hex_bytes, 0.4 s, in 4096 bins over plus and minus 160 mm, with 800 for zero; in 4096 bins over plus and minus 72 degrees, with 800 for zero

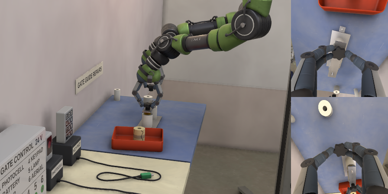R 46 519 2010, 0 100 0, 97 0 -26, 25, tips 0 -22 145, 12 20 146, -12 21 145. L 31 533 1776, 0 100 -1, -100 0 5, 25, tips 0 21 144, 12 -20 145, -12 -22 146. Base. Camera 633, 1 27 96, 100 -4 0

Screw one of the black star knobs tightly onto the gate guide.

804801800800800800EB98008008008008008008008008007FC7FE8018027FC6E0B788008B582880076381D800756820800800800
